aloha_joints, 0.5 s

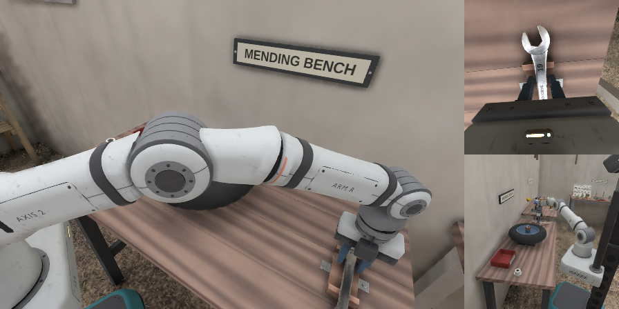R joints 31 63 46 0 71 127, 695 -375 29, 0 0 -100, 38 -92 0, 31. Torso joints 401. Base. Camera 302 -420 507, 50 65 -58, 81 -58 4
[0.532, 1.106, 0.795, -0.004, 1.240, 2.216, 0.28, 0.401, 0.000, 0.000, 0.000]

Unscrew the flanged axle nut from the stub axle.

[0.531, 1.086, 0.786, -0.004, 1.268, 2.216, 0.38, 0.401, 0.000, 0.000, 0.000]
